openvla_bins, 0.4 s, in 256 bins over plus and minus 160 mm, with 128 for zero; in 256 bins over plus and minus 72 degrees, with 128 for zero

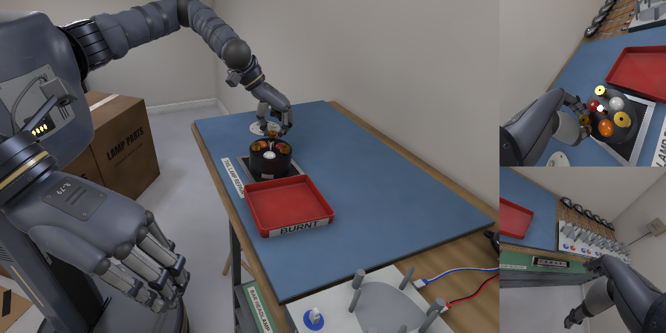R -135 116 328, -1 81 59, 98 11 -14, 96, tips 15 -12 123, 21 106 124, 4 106 125, -13 107 122, -28 104 102. L 63 -92 790, -2 81 59, -98 -14 17, 17, tips 15 -30 124, 24 -62 125, 6 -63 125, -10 -43 56, -22 -42 51. Base. Camera 497, 1 -81 -59

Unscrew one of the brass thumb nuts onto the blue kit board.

128 128 128 128 128 128 255 128 128 128 128 128 128 128 128 128 128 128 128 128 128 128 128 128 128 129 63 80 6 128 128 128 128 128 128 128 128 128 128 128 128 128 128 128 128 128 128
